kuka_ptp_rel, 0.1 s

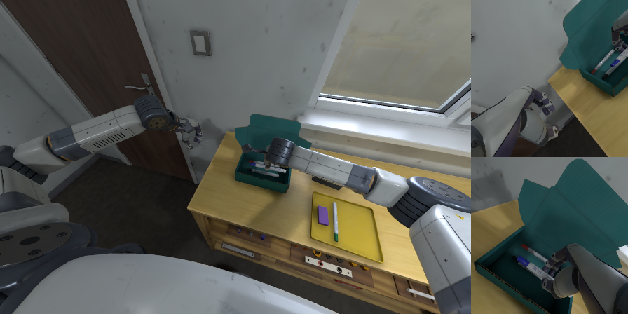R joints 70 20 -87 100 35 -80 80, 556 11 102, -1 1 -100, 100 6 0, 9, tips 15 33 124, 23 57 125, 6 57 125, -10 43 56, -22 41 51. L joints 49 73 -50 120 60 -65 36, 513 313 190, 0 0 -100, -99 17 0, 26, tips 15 -26 124, 23 -67 125, 6 -68 125, -10 -40 66, -22 -39 59. Torso joints 720. Base. Camera 125 23 629, 63 19 -75, 29 -96 0

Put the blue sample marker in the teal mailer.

R: PTP_REL {A1 -1.34, A2 -1.55, A3 -1.60, A4 -2.96, A5 -1.64, A6 1.42, A7 1.58}
R: GRIP(0.0)
L: PTP_REL {A1 -0.13, A2 0.05, A3 -0.05, A4 -0.08, A5 -0.05, A6 0.21, A7 -0.04}
L: GRIP(26.3)
SET_torso({t1 0.9})
